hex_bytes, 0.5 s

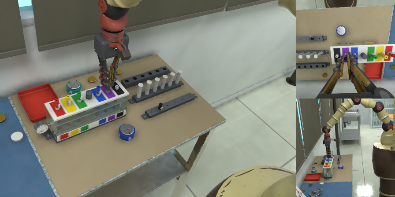R -29 618 696, 1 100 0, -82 1 -58, 10. Camera 782, 11 69 71, 99 -16 0

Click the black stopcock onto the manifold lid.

8007FB80C800800800D7D
